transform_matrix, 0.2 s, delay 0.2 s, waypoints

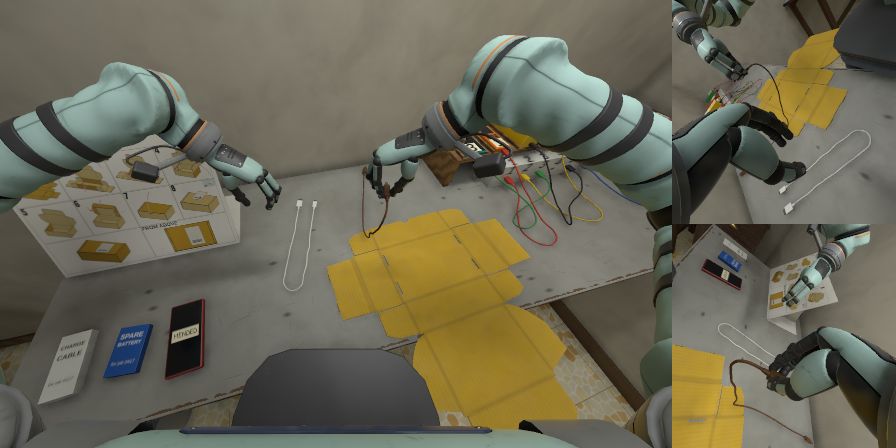R 400 -89 254, 0 -1 -100, 26 97 0, 6, tips 12 29 104, 20 46 106, 6 49 105. L 407 149 217, 0 0 -100, 4 100 0, 30, tips 12 -18 104, 20 -61 105, 6 -61 105. Base. Head 0 48. Camera 123 0 536, 59 0 -81, 0 -100 0
right matrix: -0.966 0.260 0.004 0.400 0.260 0.966 -0.005 -0.089 -0.005 -0.004 -1.000 0.254; gripper: 0.006; thumb: 0.012 0.029 0.104; index: 0.020 0.046 0.106; middle: 0.006 0.049 0.105
left matrix: -0.999 0.042 0.001 0.407 0.042 0.999 -0.002 0.149 -0.001 -0.002 -1.000 0.217; gripper: 0.030; thumb: 0.012 -0.018 0.104; index: 0.020 -0.061 0.105; middle: 0.006 -0.061 0.105
base: 0.000 0.000 0.000
head: -0.001 0.839

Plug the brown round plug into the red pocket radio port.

right matrix: -0.966 0.259 -0.002 0.400 0.259 0.966 -0.002 -0.089 0.001 -0.003 -1.000 0.254; gripper: 0.000; thumb: 0.016 0.049 0.096; index: 0.018 0.035 0.102; middle: 0.005 0.041 0.101
left matrix: -0.999 0.042 0.001 0.407 0.042 0.999 -0.001 0.149 -0.001 -0.001 -1.000 0.217; thumb: 0.013 -0.018 0.104
base: 0.001 0.001 0.000
